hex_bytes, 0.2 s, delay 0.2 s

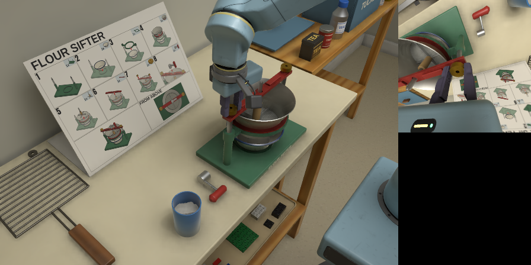R 58 494 602, 0 100 0, -78 0 -63, 25. Camera 1509, 0 68 73, 100 0 0

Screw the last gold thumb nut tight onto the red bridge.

7C77FA8017FD803D40FFF
